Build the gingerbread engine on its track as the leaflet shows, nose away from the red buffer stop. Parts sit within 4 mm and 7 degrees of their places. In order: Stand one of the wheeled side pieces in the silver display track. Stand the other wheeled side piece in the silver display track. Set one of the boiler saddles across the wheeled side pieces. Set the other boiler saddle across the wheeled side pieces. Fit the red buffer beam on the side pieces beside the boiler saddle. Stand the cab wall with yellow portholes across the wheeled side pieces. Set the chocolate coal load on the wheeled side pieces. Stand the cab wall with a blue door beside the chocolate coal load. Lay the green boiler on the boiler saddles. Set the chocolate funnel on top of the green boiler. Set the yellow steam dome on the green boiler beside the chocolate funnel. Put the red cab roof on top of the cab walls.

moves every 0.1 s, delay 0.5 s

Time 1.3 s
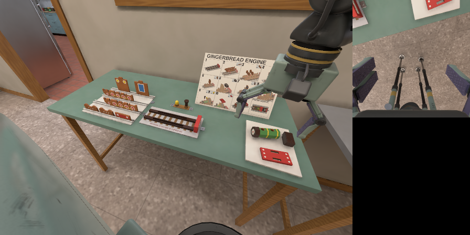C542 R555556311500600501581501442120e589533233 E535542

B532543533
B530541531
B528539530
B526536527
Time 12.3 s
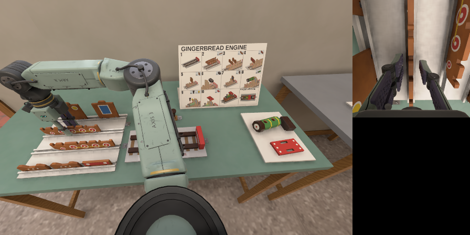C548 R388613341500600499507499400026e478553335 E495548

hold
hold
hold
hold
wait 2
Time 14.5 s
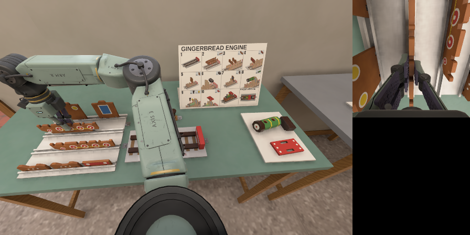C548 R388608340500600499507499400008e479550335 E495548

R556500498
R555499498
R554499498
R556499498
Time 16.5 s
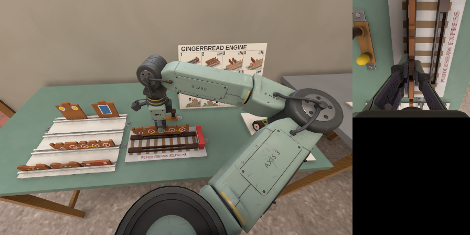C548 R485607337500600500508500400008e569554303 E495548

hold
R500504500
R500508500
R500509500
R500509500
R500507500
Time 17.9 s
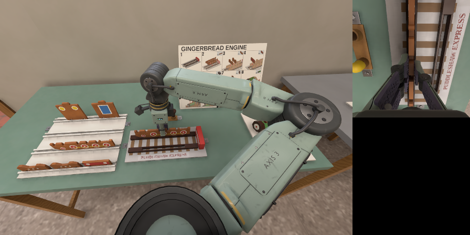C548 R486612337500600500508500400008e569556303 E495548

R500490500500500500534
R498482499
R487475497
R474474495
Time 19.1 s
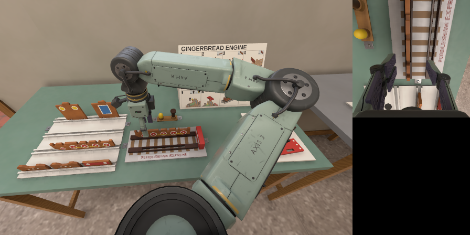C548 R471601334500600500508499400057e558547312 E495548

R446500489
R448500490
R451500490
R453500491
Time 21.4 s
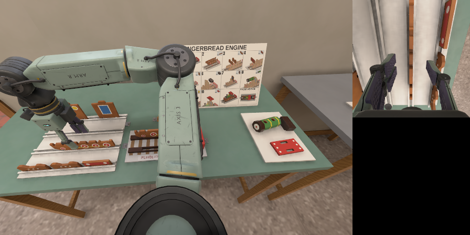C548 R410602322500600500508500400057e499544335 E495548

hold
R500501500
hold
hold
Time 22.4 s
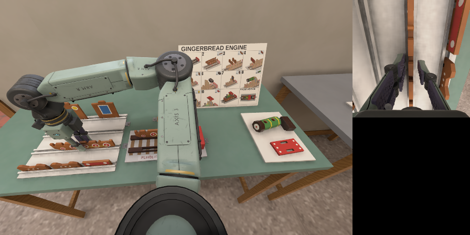C548 R410613322500600500507500400024e499548336 E495548

hold
hold
R500500500500500500507
hold
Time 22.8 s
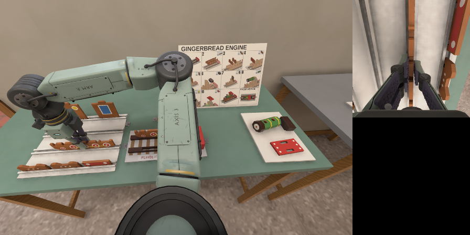C548 R410613322500600500508500400008e499548336 E495548

hold
hold
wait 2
R500500500500500500494
hold
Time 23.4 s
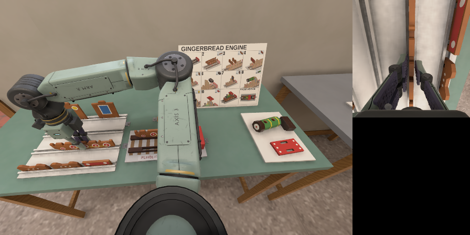C548 R410613322500600500508500400015e499548336 E495548

hold
hold
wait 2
R500500500500500500505
hold
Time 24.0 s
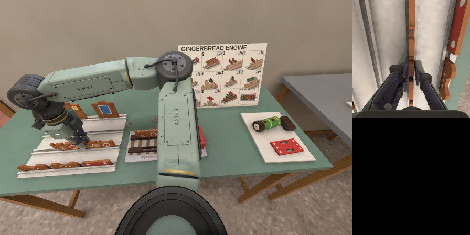C548 R410613322500600500508500400009e499548336 E495548

hold
hold
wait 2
R500500500500500500495
hold
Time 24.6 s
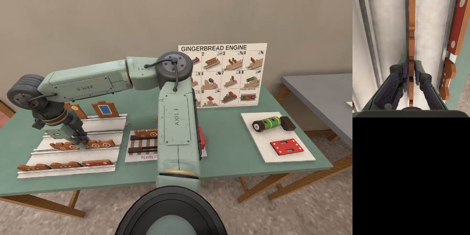C548 R410613322500600500508500400013e499548336 E495548

hold
hold
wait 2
R500493500
R500487500
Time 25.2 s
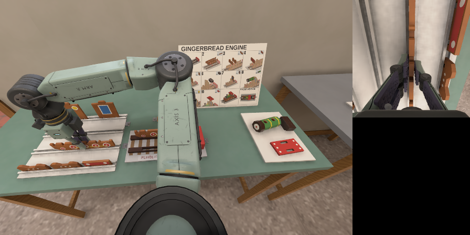C548 R410613322500600500508500400008e499548336 E495548

R500486500
R500492499
R500496500
hold
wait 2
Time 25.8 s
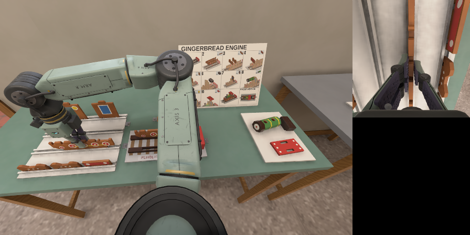C548 R410610322500600500508500400008e499547336 E495548

R509498500
R520496500
R535495500
R546496500
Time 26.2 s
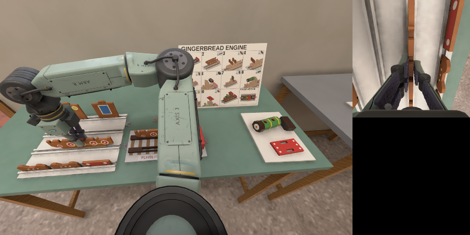C548 R410608322500600500508500400008e499546336 E495548

R553498500
R555499500
R557499500500500499500
R556499499e556507480
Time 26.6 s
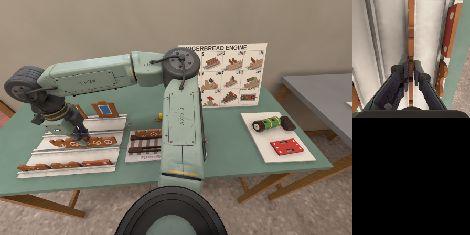C548 R415607322500600500508500400008e503546335 E495548

R556499499e556512477
R557500500e555513472
R557500500
R556500499
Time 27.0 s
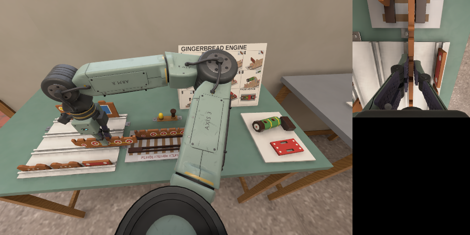C548 R437606322499600500508500400008e524545331 E495548

R553499500
R550500500
R540503500
R528505500
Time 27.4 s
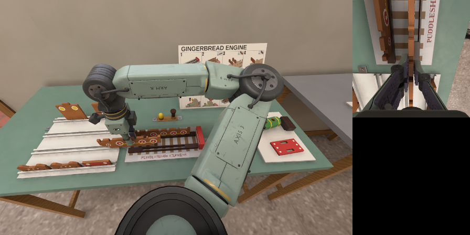C548 R460606322499600501508501400008e547550321 E495548

R516504500
R508503500
R503501500
hold
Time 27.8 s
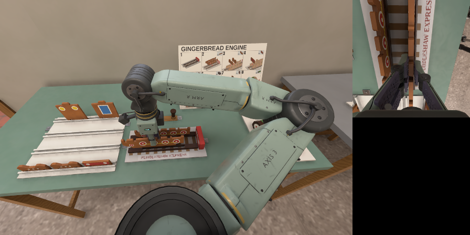C548 R481606322499600501508501400008e567556305 E495548

hold
hold
R500504501
R500508501
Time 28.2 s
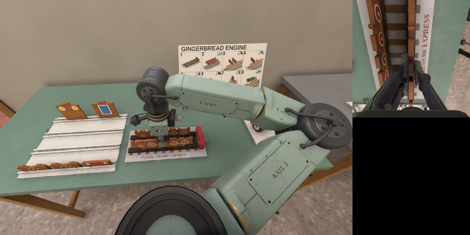C548 R487608322500600500508500400008e573559298 E495548

R500510501
R500510500
R500507500501500500500
R500505500
hold
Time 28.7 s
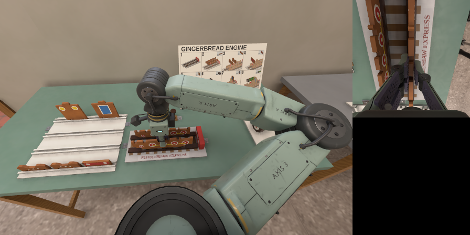C548 R487609322500600500508500400008e573559298 E495548

hold
hold
R500500500500500500540
R500499500500500500540
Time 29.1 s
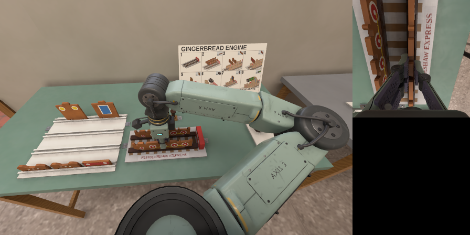C548 R487612322500600501508501400008e574561298 E495548

R500498500500500500540
R500497500500500500540
R500491500500500500536
R498482500
R489473498
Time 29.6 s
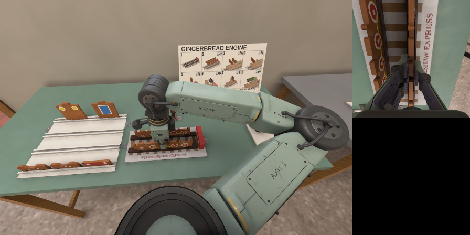C548 R487612322500600501508501400010e574561298 E495548

R477471495
R463481492
R453494489
R447501488
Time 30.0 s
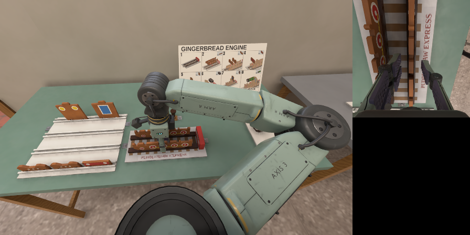C548 R487610322500600501508501400042e574560298 E495548

R446502488499500501500
R448502488
R447502488e446496534
R446502488e442505534
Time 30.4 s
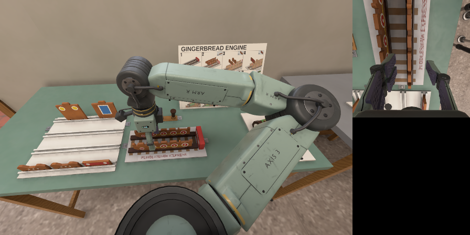C548 R476600320500600501508501400057e567552305 E495548

R446503488e442504528
R447503489
R447503488e442503518
R448503488e441512516
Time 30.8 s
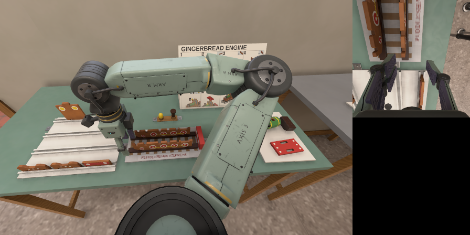C548 R454601315500600500508500400057e547544319 E495548

R446503488e441510511
R449503489
R453503490
R465504493
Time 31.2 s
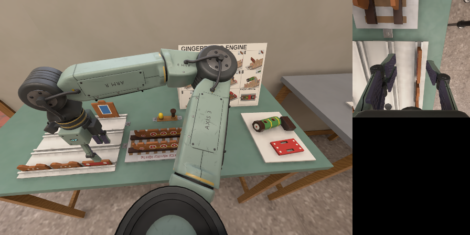C548 R432602310500600500508500400057e522543331 E495548

R475504495
R485502497
R492501499
R497501500
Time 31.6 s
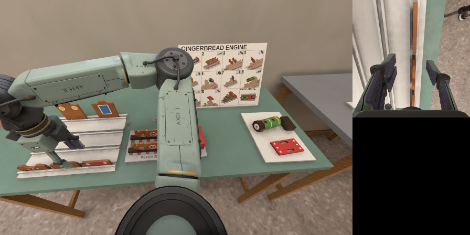C548 R411603305501600500508500400056e498546335 E495548

hold
hold
hold
R500508500499500500467
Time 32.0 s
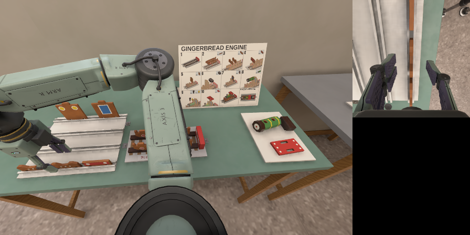C548 R401604303500600500508500400057e486546334 E495548

R500517499
R500524499
R500524500
R500518500
R500511500
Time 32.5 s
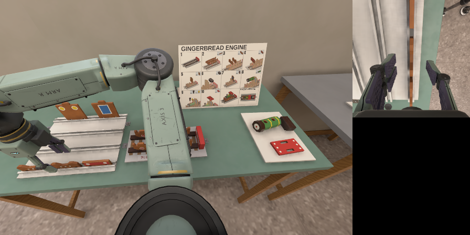C548 R401604303500600500508500400057e486546334 E495548

hold
hold
hold
R501500500500500500485
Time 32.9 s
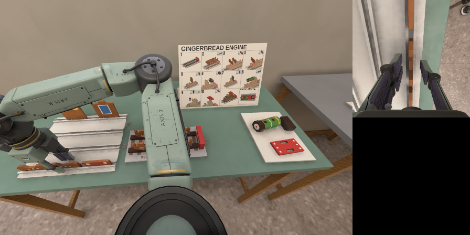C548 R401614303500600499508499400029e485550336 E495548

hold
R500500500
hold
hold
hold
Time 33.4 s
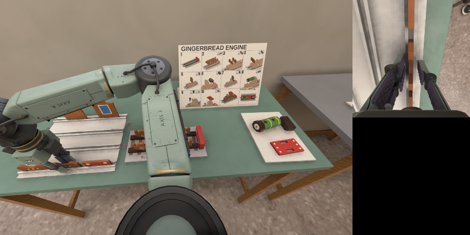C548 R401615302500600499508499400023e485551336 E495548

hold
hold
R500493500
R500487500
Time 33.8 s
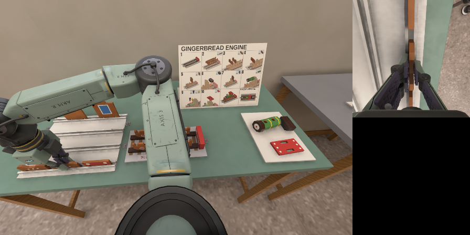C548 R401615303500600499508499400008e485551336 E495548

R500487500
R500492500
hold
R500498500
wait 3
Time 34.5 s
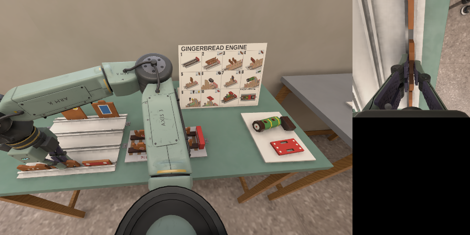C548 R401612303500600499508499400008e485549336 E495548

R503491501500499500500
R508481503500497500500
R521477507500492500500
R534480511500486500500
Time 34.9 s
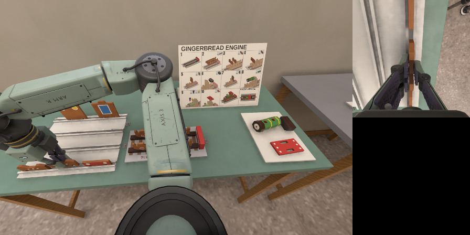C548 R401611302500600499508499400008e486549335 E495548

R541486514500481500500
R540492513500480500500
R537497512500480499500
R536498512500479499500
R534498511500480499500e533516500
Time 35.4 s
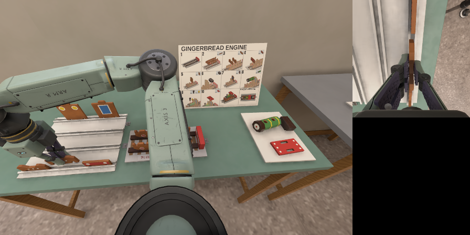C548 R405605304500600499513499401008e490546335 E495548

R533497511500480499500
R532497511499480499500e532509495
R533497511499480499500e536497489
R531498510500480499500e534499489
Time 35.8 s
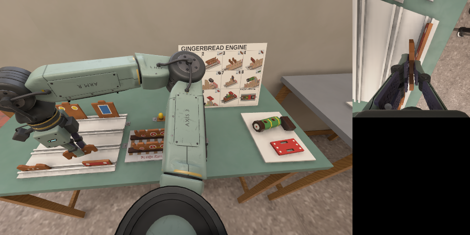C548 R421600309499600500539500408008e507549336 E495548

R532497510500479499500e535497486
R531497510500480500500e535496484
R532498510500481499500e533499484
R532498510500480499500e532498482
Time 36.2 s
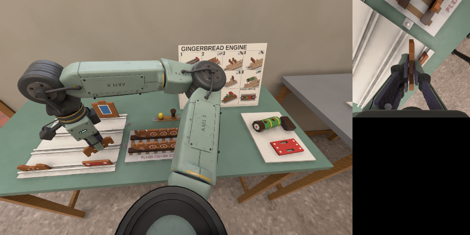C548 R435599314499600499564500423008e522555335 E495548

R532499511500480499500e533499480
R534499511500480500500e535496475
R536500511500480500500e535498473
R538500512500479499500e534495470
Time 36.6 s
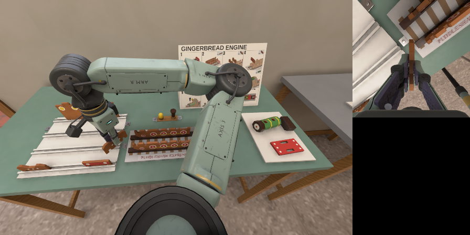C548 R448598318500600500583500445008e536553329 E495548

R539501513500480499500e532500470
R536503512499483500500e529497469
R532505510500486500500e524499472
R522505507500491499500
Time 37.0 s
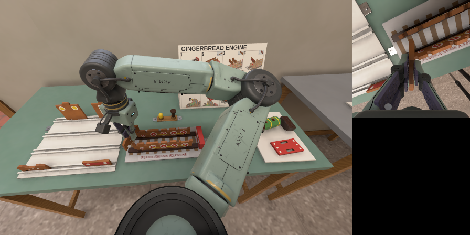C548 R462598322500600500595500470008e551553321 E495548

R512504504500495499500
R504502502
hold
R500500500
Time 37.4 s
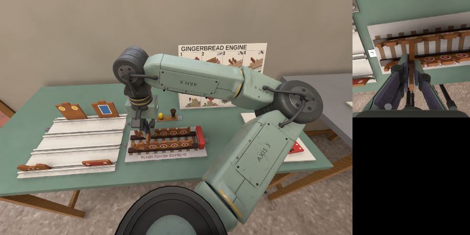C548 R477598327500600500600500497008e564553308 E495548

hold
hold
R500504500501499500500
R499508501
